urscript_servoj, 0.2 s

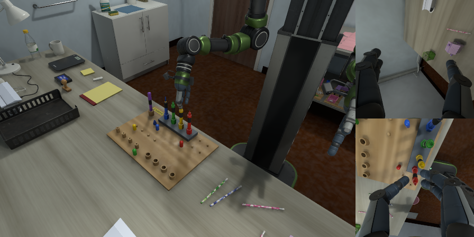R joints 24 -14 114 26 -70 138, 413 -317 196, 0 0 -100, -96 -28 0, 22, tips 0 -20 146, 12 19 146, -12 20 147. L joints 0 -3 132 0 -110 0, 546 223 405, 86 0 -51, -51 0 -86, 126, tips 0 75 145, 12 -74 147, -12 -74 147. Torso joints 777. Base. Camera 1047 142 775, -60 -46 -65, -60 80 -1
servoj([0.4126, -0.2446, 1.9943, 0.4541, -1.2174, 2.4022]) # right
rq_move(210) # right
set_thumb([0.000, -0.020, 0.146]) # right
set_index([0.012, 0.019, 0.146]) # right
set_middle([-0.012, 0.020, 0.147]) # right
servoj([0.0049, -0.0468, 2.3053, 0.0014, -1.9230, -0.0028]) # left
rq_move(0) # left
set_thumb([0.000, 0.075, 0.145]) # left
set_index([0.012, -0.074, 0.147]) # left
set_middle([-0.012, -0.074, 0.147]) # left
set_torso([0.777])
set_base([0.000, 0.000, 0.0000])

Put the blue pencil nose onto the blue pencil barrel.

servoj([0.5549, -0.1290, 1.8944, 0.6361, -1.4805, 1.9961]) # right
rq_move(211) # right
set_index([0.012, 0.020, 0.147]) # right
servoj([0.0048, -0.0476, 2.3069, 0.0016, -1.9232, -0.0025]) # left
